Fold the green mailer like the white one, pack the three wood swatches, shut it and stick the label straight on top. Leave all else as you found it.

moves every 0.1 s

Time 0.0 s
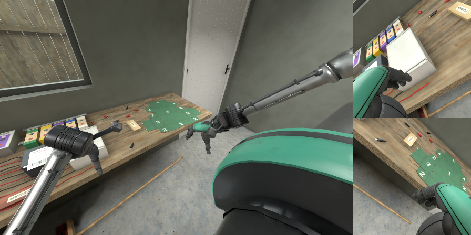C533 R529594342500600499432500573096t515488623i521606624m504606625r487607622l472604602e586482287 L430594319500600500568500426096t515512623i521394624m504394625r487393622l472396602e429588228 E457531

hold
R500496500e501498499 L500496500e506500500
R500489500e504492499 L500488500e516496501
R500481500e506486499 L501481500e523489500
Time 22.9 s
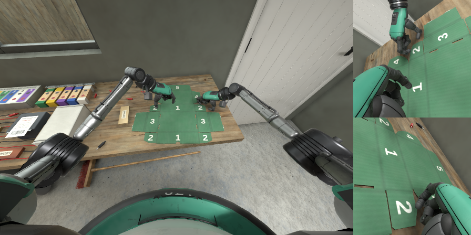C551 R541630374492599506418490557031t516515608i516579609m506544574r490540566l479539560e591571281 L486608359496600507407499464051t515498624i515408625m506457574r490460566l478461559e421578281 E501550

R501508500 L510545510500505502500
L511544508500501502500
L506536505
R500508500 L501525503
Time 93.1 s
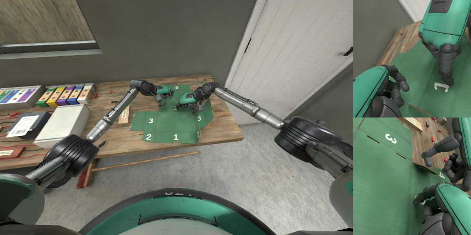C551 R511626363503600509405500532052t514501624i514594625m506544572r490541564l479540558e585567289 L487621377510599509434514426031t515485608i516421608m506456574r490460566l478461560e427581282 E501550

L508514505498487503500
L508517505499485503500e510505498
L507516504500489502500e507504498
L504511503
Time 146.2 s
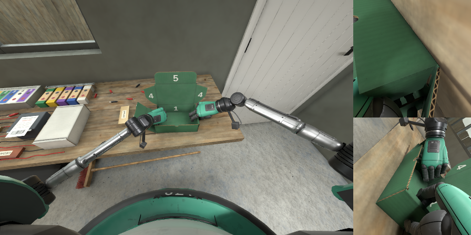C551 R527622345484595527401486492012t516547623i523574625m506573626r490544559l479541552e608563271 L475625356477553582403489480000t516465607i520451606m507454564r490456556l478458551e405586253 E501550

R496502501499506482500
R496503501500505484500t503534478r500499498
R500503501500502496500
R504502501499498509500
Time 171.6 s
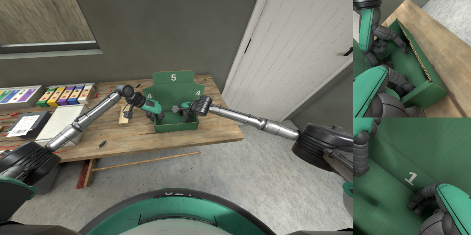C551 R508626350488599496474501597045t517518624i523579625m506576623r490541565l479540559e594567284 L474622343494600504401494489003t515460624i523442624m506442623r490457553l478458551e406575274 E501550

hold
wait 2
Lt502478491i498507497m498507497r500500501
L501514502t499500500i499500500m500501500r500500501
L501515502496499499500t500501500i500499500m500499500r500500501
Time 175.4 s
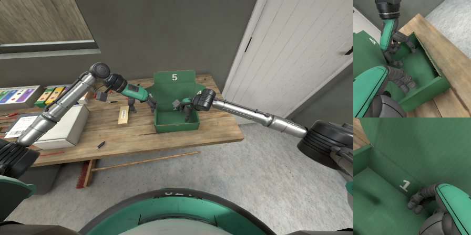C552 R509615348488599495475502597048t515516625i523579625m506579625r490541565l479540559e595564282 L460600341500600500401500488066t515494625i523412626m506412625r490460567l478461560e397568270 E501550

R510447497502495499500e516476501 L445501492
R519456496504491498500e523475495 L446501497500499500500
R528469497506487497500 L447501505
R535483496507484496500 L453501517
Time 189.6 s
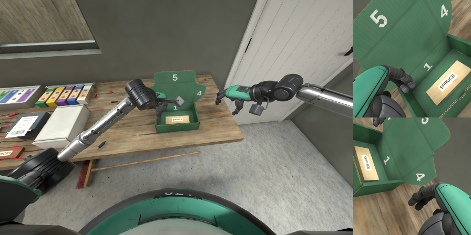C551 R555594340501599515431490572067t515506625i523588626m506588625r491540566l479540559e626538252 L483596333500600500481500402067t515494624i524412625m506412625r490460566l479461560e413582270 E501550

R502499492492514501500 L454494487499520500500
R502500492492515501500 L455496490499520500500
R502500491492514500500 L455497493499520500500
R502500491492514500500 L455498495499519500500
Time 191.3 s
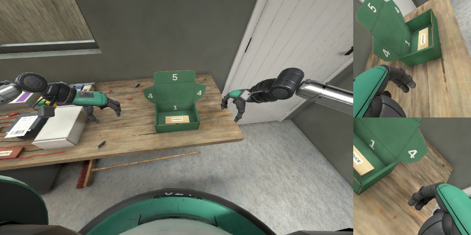C552 R557594333501600491466509593067t515505625i523588626m506588625r491540566l479540559e626537253 L429593326500600500414500449067t515494624i524412625m506412625r490460566l479461560e374540239 E501550

B499504500
B499508501
B498512501
B498515501
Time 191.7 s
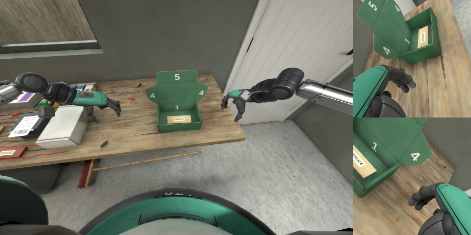C552 R556594333501600491466508593067t515505625i523588626m506588625r491540566l479540559e625537253 L429593326499600500414499449067t515494624i524412625m506412625r490460566l479461560e373540239 E501550

L498500500 B497519501
B497523502
B496528502
B496531503
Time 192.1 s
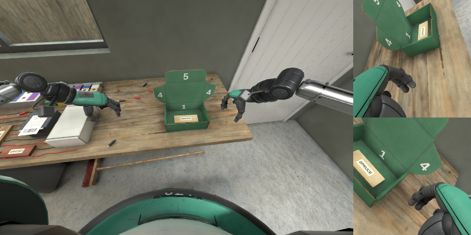C552 R556594332501600491466508593067t515505625i523588626m506588625r491540566l479540559e627537253 L429593326499600500414499449067t515494624i524412625m506412625r490460566l479461560e375540239 E501550

B495535503
B494538503
B494541503
B494543503
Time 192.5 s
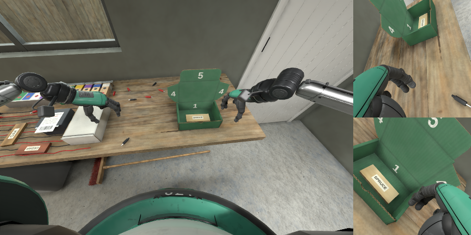C552 R557594332501600491466509593067t515505625i523588626m506588625r491540566l479540559e626537253 L429593326499600500414500449067t515494624i524412625m506412625r490460566l479461560e374540239 E501550

B494546504
B493549504
B492552504
B492554504
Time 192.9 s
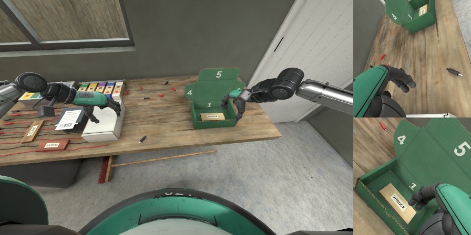C552 R557594332501600491466509593067t515505625i523588626m506588625r491540566l479540559e628537253 L429593326499600500414500449067t515494624i524412625m506412625r490460566l479461560e376540240 E501550

B492556504
B492557505
B491558505
B491559505
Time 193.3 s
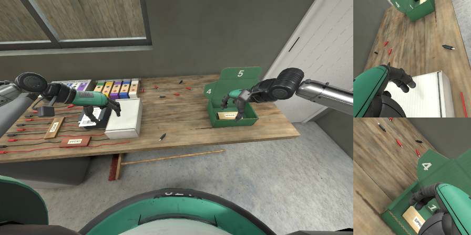C552 R557594332501600491466509593067t515505625i523588626m506588625r491540566l479540559e629537253 L429593326499600500414500449067t515494624i524412625m506412625r490460566l479461560e377540240 E501550

B491560504
B491561504
B491561505
B491561505
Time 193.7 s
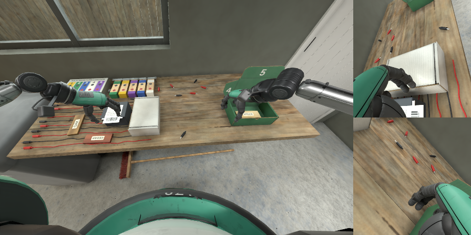C552 R557594333501600491466509593067t515505625i523588626m506588625r491540566l479540559e629537253 L429593326499600500414500449067t515494624i524412625m506412625r490460566l479461560e377540240 E501550

B491561505
B491560505
B492559505
B492558504
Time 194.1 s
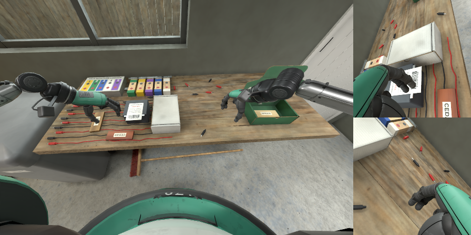C552 R557594333501600491466509593067t515505625i523588626m506588625r491540566l479540559e629537254 L429593326500600500414500449067t515494624i524412625m506412625r490460566l479461560e377540240 E501550

B492557504
B492555504
B492553505
B492551504
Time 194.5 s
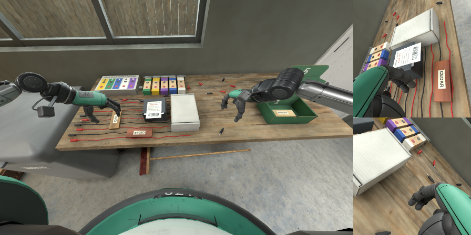C552 R557594332501600491466509593067t515505625i523588626m506588625r491540566l479540559e629537253 L429594326500600500414500449067t515494624i524412625m506412625r490460566l479461560e377540240 E501550

B493548504
B494546503
B494543504
B494540503
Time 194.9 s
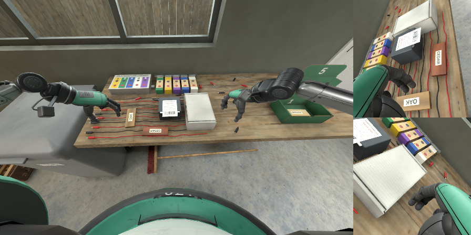C552 R557594332501600491466509593067t515505625i523588626m506588625r491540566l479540559e628537253 L429594326500600500414500449067t515494624i524412625m506412625r490460566l479461560e376540240 E501550

B495536503
B495533502
B496530503
B496526502
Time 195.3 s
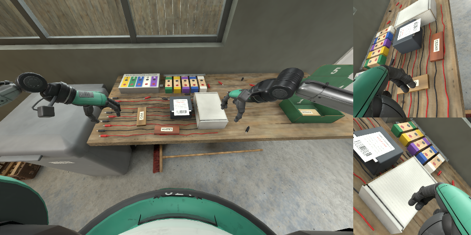C552 R557594333501600491466509593067t515505625i523588626m506588625r491540566l479540559e628537253 L429593326500600500414500449067t515494624i524412625m506412625r490460566l479461560e375540240 E501550

B497522502
B497518501
B498515501
B498510501
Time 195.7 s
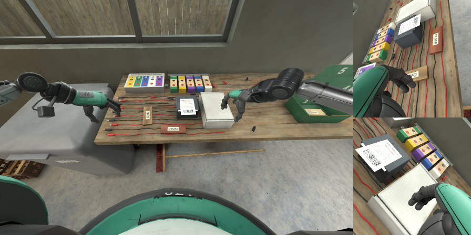C552 R557594333501600491466509593067t515505625i523588626m506588625r491540566l479540559e627537253 L429594326500600500414500449067t515494624i524412625m506412625r490460566l479461560e375540239 E501550

B499506501
hold
hold
hold
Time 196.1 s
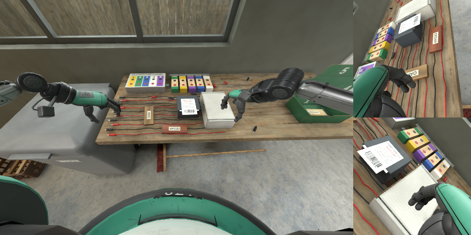C552 R557594333501600491466509593067t515505625i523588626m506588625r491540566l479540559e626537253 L429593326499600500414500449067t515494624i524412625m506412625r490460566l479461560e374540239 E501550

hold
hold
hold
E508503
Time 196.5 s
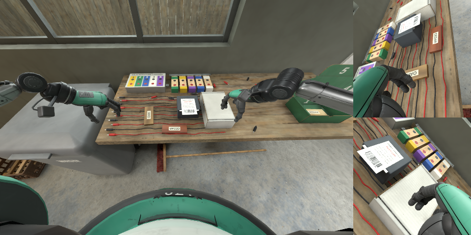C552 R557594333501600491466509593067t515505625i523588626m506588625r491540566l479540559e626537253 L429593326499600500414500449067t515494624i524412625m506412625r490460566l479461560e374540239 E501550

E522510
E532516
E528514
hold
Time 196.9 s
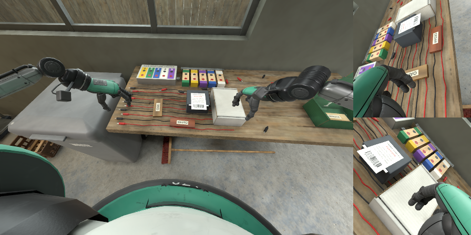C555 R567593327500600491476509597067t515505625i523588626m506588625r491540566l479540559e628536241 L439593334499600500409500458067t515494624i524412625m506412625r490460566l479461560e375539254 E507553

hold
hold
hold
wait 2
L505501504500502500500e504512507
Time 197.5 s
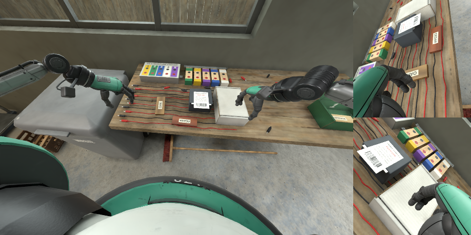C555 R569593326500600491477509597067t515505625i523588626m506588625r491540566l479540559e628536239 L441592335499600500409500460067t515494624i524412625m506412625r490460566l479461560e376539256 E508553

L511502508500504500500e509526513
L517503512500505500500e513534518
L524505517500507500500
L534508525500510500500
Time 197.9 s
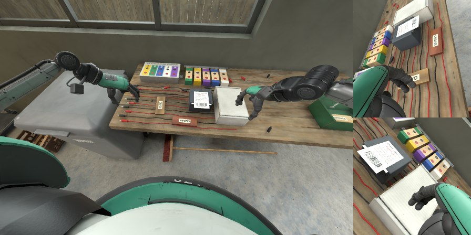C555 R569593326500600491477509597067t515505625i523588626m506588625r491540566l479540559e628536239 L447594339500600500406500466067t515494624i524412625m506412625r490460566l479461560e381551263 E508553

L541508529500513500500
L543508530500514500500
L543507530500514500500
L542508529500513500500
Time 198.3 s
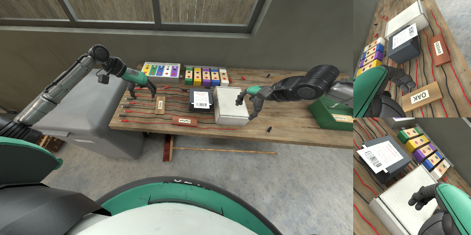C555 R569592326500600491477509597067t515505625i523588626m506588625r491540566l479540559e628536239 L464597351500600499401500485067t515494624i524412625m506412625r490460566l479461560e398565281 E508553

L538515527501512500500
L533523524501510499500
L521527515501507499500
L509526506
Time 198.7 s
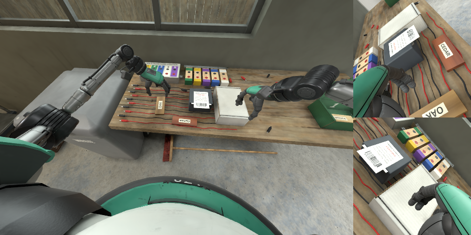C555 R569592326500600491477509597067t515505625i523588626m506588625r491540566l479540559e628536239 L477605361500600499400500500067t515494624i524412625m506412625r490460566l479461560e413567292 E508553

L500518501501500500500
hold
hold
hold
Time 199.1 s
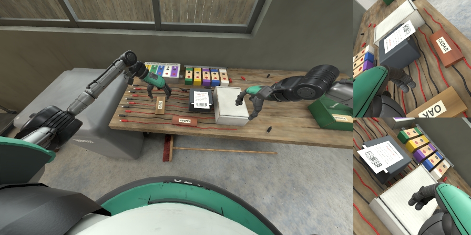C555 R569592326500600491477509597067t515505625i523588626m506588625r491540566l479540559e628536239 L478610361500600500400500500067t515494624i524412625m506412625r490460566l479461560e414569292 E508553

L500500500
L500505500
L499516500
L499527499500501500500
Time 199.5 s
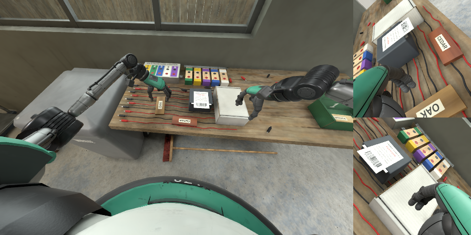C555 R569592326500600491477509597067t515505625i523588626m506588625r491540566l479540559e628536239 L478614361500600500400500500067t515494624i524412625m506412625r490460566l479461560e415570291 E508553

L499533500
L500531500
L500523500
L500514500
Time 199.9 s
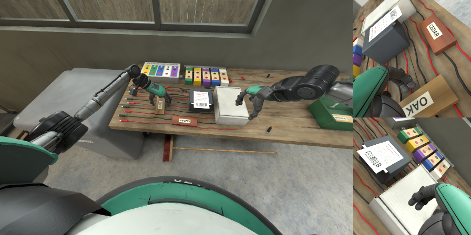C555 R569592326500600491477509597067t515505625i523588626m506588625r491540566l479540559e628536239 L477625361500600500400500500067t515494624i524412625m506412625r490460566l479461560e417573290 E508553

L500506500
hold
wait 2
Lt500494500i500504500m500504500
Li500505500m500505500
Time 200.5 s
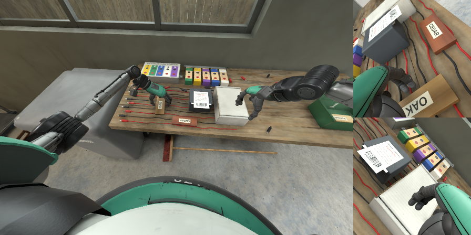C555 R569592326500600491477508597067t515505625i523588626m506588625r491540566l479540559e628536239 L478625362501600501400501501067t515494624i523412625m506412625r490460566l479461560e417573290 E508553

hold
Lt500494500i500505500m500505500
Li500505500m500505500
Lt500495500i500505500
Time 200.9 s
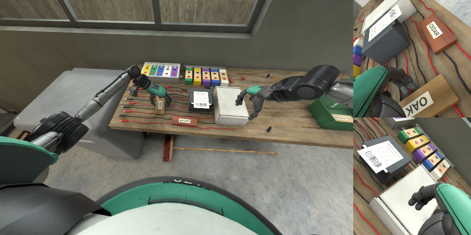C555 R569592326500600491477508597067t515505625i523588626m506588625r491540566l479540559e628536239 L478625362501600501400501500059t515490624i524415625m506418625r490460566l479461560e417573290 E508553

Lt500495500i500505500m500505500
Li500505500m500504500
Lt501495500i500505500m500504500
Li500505500m500504500
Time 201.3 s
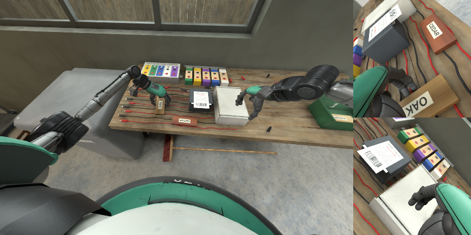C555 R569592326500600491477508597067t515505625i523588626m506588625r491540566l479540559e628536239 L478625362500600501400500500053t515488624i524417625m506423625r490460566l479461560e417573290 E508553

Lt500495500i500505500m500504500
Lt500495500i500505500m500504500
Lt500499500i500505500m500499500
Li500505500
Li500505500
hold
Li500505500
Lt500499500
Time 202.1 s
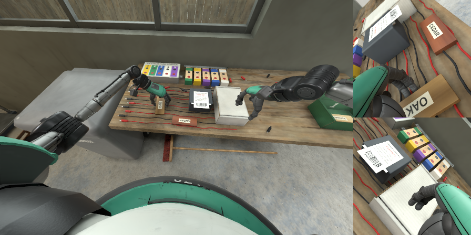C555 R569592326500600491477508597067t515505625i523588626m506588625r491540566l479540559e628536239 L478625361501600500400501500051t514488624i524421626m506424625r490460566l479461560e417573290 E508553

Li499505500
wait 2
Li500505500
Lt501496500i500502500m500501500
Lt501487499i499506499m500505499r500500498l500500498
Lt502478497i499511498m500509498r500500497l501500497
Lt502476496i499512498m499511497
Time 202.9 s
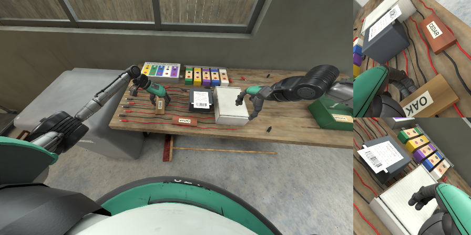C555 R569592326500600491477508597067t515505625i523588626m506588625r491540566l479540559e628536239 L478625362500600501400500500045t515485624i523424625m507425625r490460564l479461557e417573290 E508553

Lt502476496i499510499m499513497r500500497l501499497
Li499510499r500500497
Lt501476495l500500498
Lr500500497l500500498
hold
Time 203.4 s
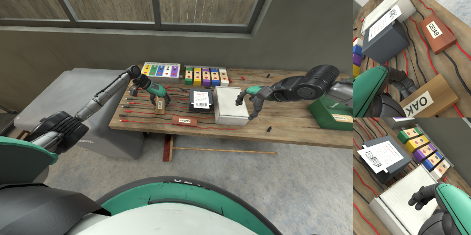C555 R569592326500600491477508597067t515505625i523588626m506588625r491540566l479540559e628536239 L478625362500600501400500500045t515485624i523425625m506426625r490460561l479460555e417573290 E508553

Lr500499497l500499498
L500498499
L500486499
R495500501500501500500 L500469500r500499498l500499498
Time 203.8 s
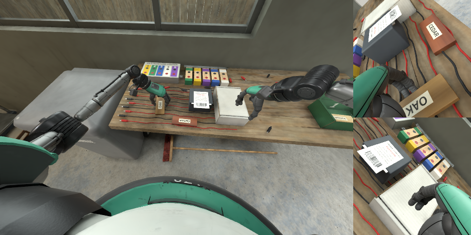C555 R569592326500600491477509597067t515505625i523588626m506588625r491540566l479540559e628536239 L478623361500600500400500500044t515484624i523424625m506425625r490459558l478459553e417573290 E508553

R484500501501502500500 L500451501
R470501501502504500500 L496444497500498500500e486483504
R458501501502506500500 L488446491500494500500r500499499
R450502502502508499500 L477456485499489500500
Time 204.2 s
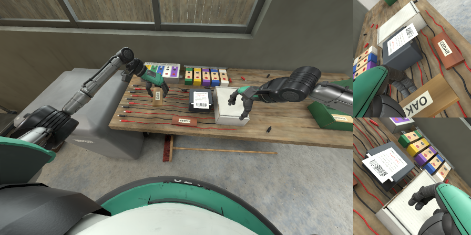C555 R558593327500600493482507598067t515505625i523588626m506588625r491540566l479540559e625540246 L476603360500600501400500497044t515484624i523424625m506425625r490458556l478458551e411567291 E508553

R447502503502508499500 L467472478499485500500
R446502503502508499500 L460485473499482500500
R447501503503508500500e470518544 L458492471500480500500
R448502503503508500500 L458493471500480500500
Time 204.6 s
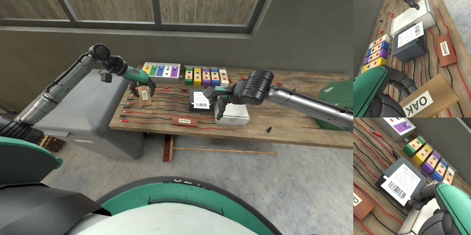C555 R537594328500600496494504600067t515505625i523588626m506588625r491540566l479540559e615549263 L461595350500600500404500473044t515484624i523424625m506425625r490458556l478458551e394563277 E508553

R449502504503508500500 L458493472500480500500
R448505505502508499500 L461494474499481500500
R449508509501508499500 L469495479499485500500
R453514512501508500500e452512530 L480497486499491500500
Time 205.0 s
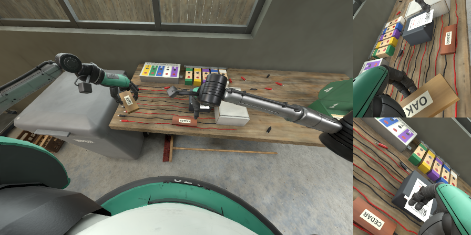C555 R516595330500600499506501600067t515505625i523588626m506588625r491540566l479540559e597556280 L446593340500600500414500449044t515484624i523424625m506425625r490458556l478458551e378546259 E508553

R460524513501507500500e458512522 L492499493500496500500
R470530511500505500500e467513512 Lt500477495m500513496
R485531506500503500500e482513503
R496523502
